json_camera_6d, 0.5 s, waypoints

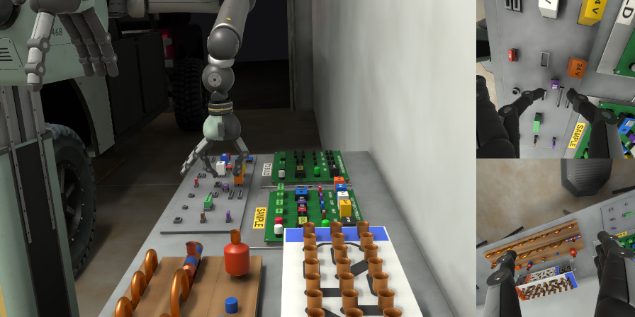R -247 -127 782, 6 96 27, 37 -27 89, 126, tips 0 -75 145, 23 74 147, 0 74 147, -23 74 147. L -33 31 1328, 6 96 28, 100 -6 -2, 35, tips 0 27 145, 23 -103 129, 0 -26 147, -23 -101 130. Base. Camera 448, -6 -96 -27
{"right": {"position": [-0.247, -0.127, 0.782], "rotation": [-0.928, -0.048, 0.369, 0.368, -0.272, 0.889], "gripper": 0.126, "thumb": [0.000, -0.075, 0.145], "index": [0.023, 0.074, 0.147], "middle": [0.000, 0.074, 0.147], "ring": [-0.023, 0.074, 0.147]}, "left": {"position": [-0.033, 0.031, 1.328], "rotation": [0.007, -0.277, 0.961, 0.998, -0.059, -0.024], "gripper": 0.035, "thumb": [0.000, 0.027, 0.145], "index": [0.023, -0.103, 0.129], "middle": [0.000, -0.026, 0.147], "ring": [-0.023, -0.101, 0.130]}, "base": [0.000, 0.000, 0.000]}

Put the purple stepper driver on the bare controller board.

{"right": {"position": [-0.247, -0.127, 0.782], "rotation": [-0.928, -0.048, 0.369, 0.368, -0.272, 0.889], "gripper": 0.126, "thumb": [0.000, -0.075, 0.145], "index": [0.023, 0.074, 0.147], "middle": [0.000, 0.074, 0.147], "ring": [-0.023, 0.074, 0.147]}, "left": {"position": [-0.033, 0.043, 1.332], "rotation": [0.008, -0.275, 0.961, 0.998, -0.056, -0.024], "gripper": 0.030, "thumb": [0.000, 0.023, 0.145], "index": [0.023, -0.103, 0.129], "middle": [0.000, -0.022, 0.147], "ring": [-0.023, -0.102, 0.129]}, "base": [0.000, 0.000, 0.000]}
